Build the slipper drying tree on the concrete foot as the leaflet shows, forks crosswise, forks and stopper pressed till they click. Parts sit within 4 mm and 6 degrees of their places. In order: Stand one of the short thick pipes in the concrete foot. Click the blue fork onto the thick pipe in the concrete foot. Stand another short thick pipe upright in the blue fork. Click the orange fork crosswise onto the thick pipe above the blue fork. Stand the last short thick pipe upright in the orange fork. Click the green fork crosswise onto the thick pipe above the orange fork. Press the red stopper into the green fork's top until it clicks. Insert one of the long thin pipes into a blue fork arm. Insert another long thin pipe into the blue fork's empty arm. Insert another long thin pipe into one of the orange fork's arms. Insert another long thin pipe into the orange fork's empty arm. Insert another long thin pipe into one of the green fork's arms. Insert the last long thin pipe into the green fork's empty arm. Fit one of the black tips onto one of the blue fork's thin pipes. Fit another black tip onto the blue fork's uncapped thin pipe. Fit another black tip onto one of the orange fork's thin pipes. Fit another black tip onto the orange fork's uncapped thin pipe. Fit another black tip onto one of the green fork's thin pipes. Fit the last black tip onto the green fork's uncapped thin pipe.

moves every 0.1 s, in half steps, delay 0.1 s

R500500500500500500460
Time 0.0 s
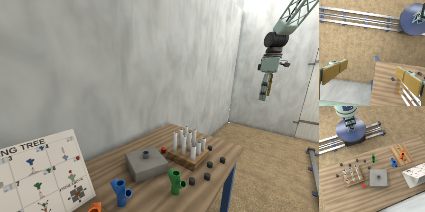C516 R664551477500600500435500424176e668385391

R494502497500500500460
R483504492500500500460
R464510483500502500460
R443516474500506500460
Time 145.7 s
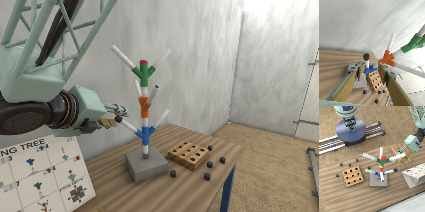C516 R464555388529542586579439503052e523436298

R609550500485532524500
R608552506483534524500
R608556510483534524500
R607556514485532524500
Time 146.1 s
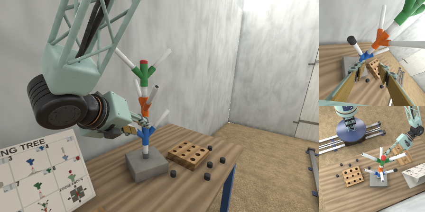C516 R485566388536554576589454491052e529427306

R605558516485532524500
R603558517485532524500
R602560519482532526500
R602562519482532526500
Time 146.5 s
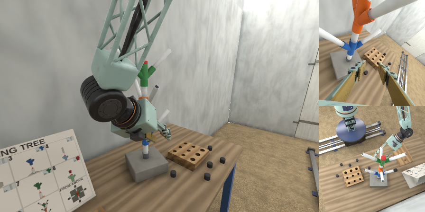C516 R506578391539567564592469476052e535421318

R603558517484530526500
R601560517484530526500
R601564515484530526500
R599564517484530526500
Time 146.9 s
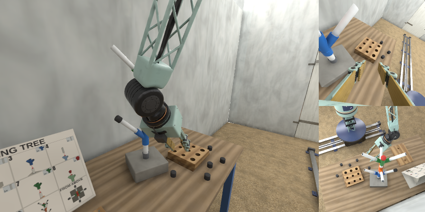C516 R527590395537579550590484459052e544417332

R597566517485528524500
R593566516485528524500
R591572516487526524500
R577568512489522523500
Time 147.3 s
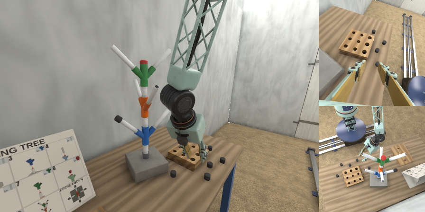C516 R546604398530588536582495443052e553418349

R563564508490516517500
R542552505493510509500
R524538503
R508522501
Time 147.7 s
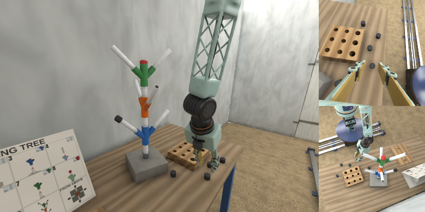C516 R558617400525593529576500435052e558424360

R504514501500500500500
hold
hold
hold
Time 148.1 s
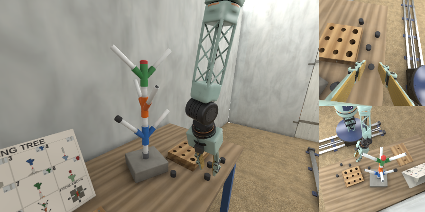C516 R559619400525593528576500435052e557425361

hold
R500510500
R500522500
R500534500
R500538500
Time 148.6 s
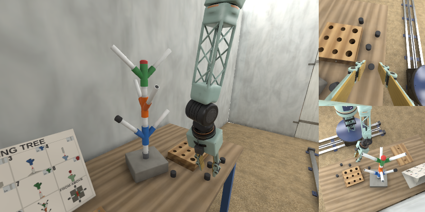C516 R559622400525593528576500435052e556429361

R500534500
R500522502
hold
R500502500
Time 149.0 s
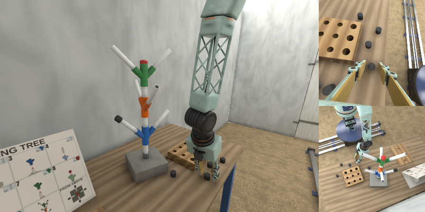C516 R559628400525593528576500435052e555433363

hold
R498500500500500502460
R498500500500500500460
R500500500500500500460
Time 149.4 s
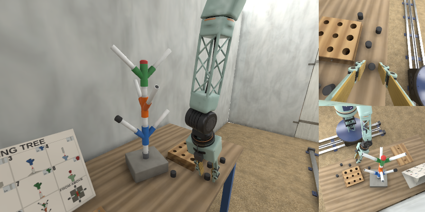C516 R559628400524593528576500435052e555433363

R500500500500500500460
R502500500500500500465
R500500500
hold
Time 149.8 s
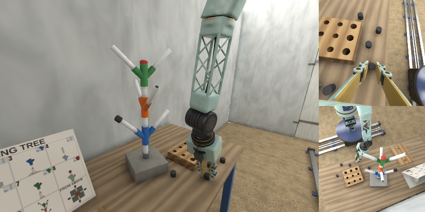C516 R559628400524593528576500435028e555433363

hold
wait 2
R500488500
R498474502500500502500
R493450509497502506500
